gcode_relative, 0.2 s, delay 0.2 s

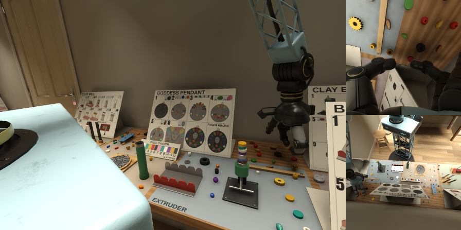R 788 3 844, 8 -4 -100, 77 63 4, 30, tips 0 -28 158, 30 124 157, 0 25 160, -30 124 157. Camera 153 -163 1141, 59 77 -26, 78 -62 -8

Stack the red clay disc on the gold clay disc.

G91 G1 X8.8 Y-1.4 Z-7.5 A-0.2 B-0.2 C0.7 S30.1
